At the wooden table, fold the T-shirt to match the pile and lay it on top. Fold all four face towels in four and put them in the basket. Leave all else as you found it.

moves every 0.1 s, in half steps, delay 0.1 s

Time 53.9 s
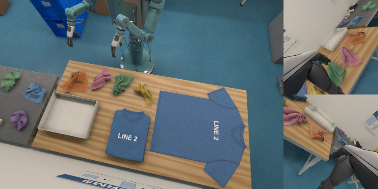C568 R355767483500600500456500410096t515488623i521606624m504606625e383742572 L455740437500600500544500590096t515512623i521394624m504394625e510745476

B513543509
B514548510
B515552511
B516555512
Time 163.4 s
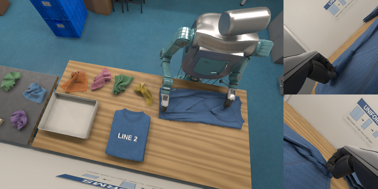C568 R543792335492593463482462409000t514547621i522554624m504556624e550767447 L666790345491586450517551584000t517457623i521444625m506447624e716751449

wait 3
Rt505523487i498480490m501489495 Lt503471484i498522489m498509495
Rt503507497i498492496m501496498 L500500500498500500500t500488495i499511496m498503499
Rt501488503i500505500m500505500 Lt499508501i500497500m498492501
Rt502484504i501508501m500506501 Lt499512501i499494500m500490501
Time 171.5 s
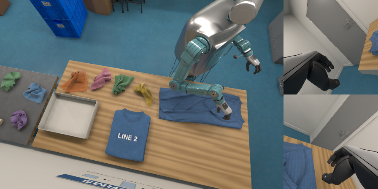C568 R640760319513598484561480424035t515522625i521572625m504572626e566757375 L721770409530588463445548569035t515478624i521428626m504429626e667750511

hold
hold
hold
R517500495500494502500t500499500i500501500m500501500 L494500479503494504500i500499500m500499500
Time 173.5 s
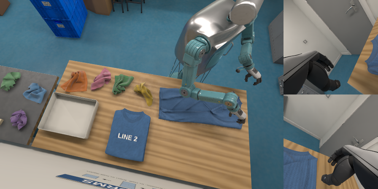C568 R662762312510599491578487438041t515519624i521575625m504575626e582753361 L713770385522596481425529559041t515481624i521425626m504425626e715749473

Le561446470
Le555446467
Le550444464
Le546442462
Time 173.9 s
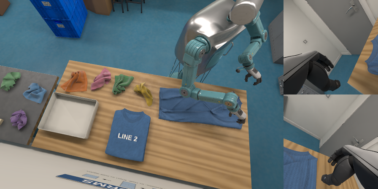C568 R662762312510599491578487438041t515519624i521575625m504575626e582753361 L713770385522596481425529559041t515481624i521425626m504425626e729738467

Le539440462
L500500500502500500500e533440459
Le528440458
Le526438456
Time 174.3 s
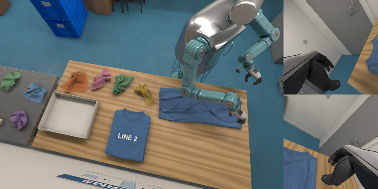C568 R662762312510599491577487438041t515519624i521575625m504575626e582753361 L713770385523596481425530559041t515481624i521425626m504425626e737725459

Le521436453
Le515434452
Le508432449
R505502497500496500500t501498500i500501500m500501500 L496498493502498502500t500502500i500499500m500498500e501438445
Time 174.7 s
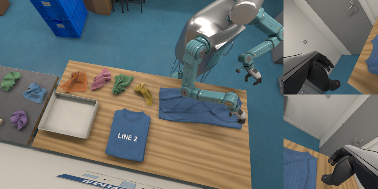C568 R662762312510599491577487438041t515519624i521575625m504575626e582753361 L713770385522596481425529559041t515481624i521425626m504425626e741712449

R533510489503488504500 L489500465508490509500e484466438
R562518482505480505500 L477500437513480514500t500501500e470494432
R575524479505476507500t500499500i500501500 L471504426511474516500e460510432
R574532481504474507500 L470512431510474518500e455520440
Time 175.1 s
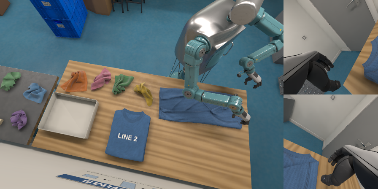C568 R670765310508600495584490446044t515517624i521576625m504576626e587750358 L710770377517598488418521553044t515483624i521424626m504423626e739704437

R570542484504472507500 L471524436508472519500e453526446
R566552485504472507500e546460462 L470536443507474517500
R560554484503474505500e539456462 L474540450507476515500
R548550484501478504500e537458468 L477538458504480511500
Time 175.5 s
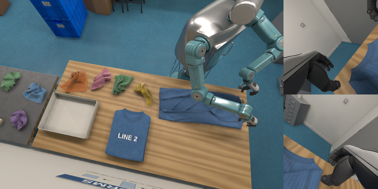C568 R685774307502600499593497464044t515517624i521577625m504576626e599743351 L703776364506600497407507536044t515483624i521424626m504423626e729709424

R537540491501484504500e533468483 L484532471502484510500
R523528493500490502500 L488522482501490506500
R511516496 L496510491501496504500
hold
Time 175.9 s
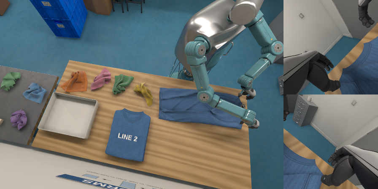C568 R691782305500600500596500474044t515517624i521577625m504576626e606736346 L700782358500600500403500526044t515483624i521424626m504423626e721714419

R500500500500500500500
hold
hold
R500508500 L500508500
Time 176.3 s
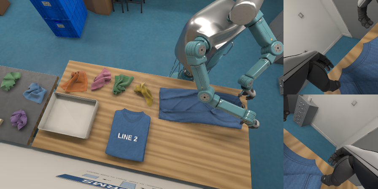C568 R692782305500600500597500474044t515517624i521577625m504576626e607735346 L700782358499600500403499526044t515483624i521424626m504423626e721714419

R498516500 L498516500
R498524498 L498526500500500498500
R498530498 L498530500
R498530498 L498530502
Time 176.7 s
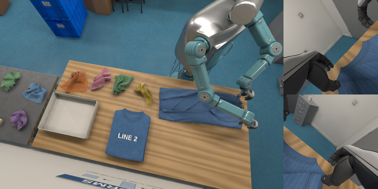C568 R691786304500600500596500474044t515517624i521577625m504576626e607736347 L700786358500600500403500526044t515483624i521424626m504423626e720716419

R498528500 L496528503
R498520500 L498520500
R498514500 L498514500
hold
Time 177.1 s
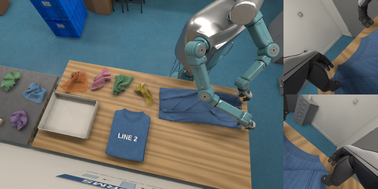C568 R691791304500600500596500474044t515517624i521577625m504576626e608736348 L699791359500600500403500526044t515483624i521424626m504423626e718719419

R500502500 L500502500
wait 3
R500502500 L500502500
R500506500 L500506500
R500510500 L500510500
